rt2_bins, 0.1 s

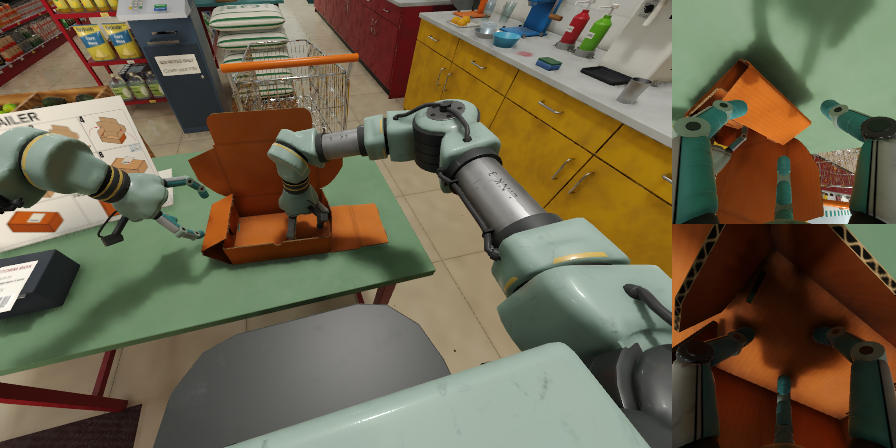R 533 -36 18, 0 1 -100, 3 100 1, 75, tips 0 -46 147, 39 22 147, -39 23 147. L 541 208 126, 27 -38 -88, 27 91 -31, 92, tips 0 54 146, 47 -27 146, -47 -27 146. Base. Camera 97 -17 547, 62 -16 -77, -25 -97 0

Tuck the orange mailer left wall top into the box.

0 128 128 128 128 128 128 122 128 128 128 128 128 128 128 128 128 129 129 124 115 123 107 89 128 128 128 128 128 128 128 128 128 128 128 128
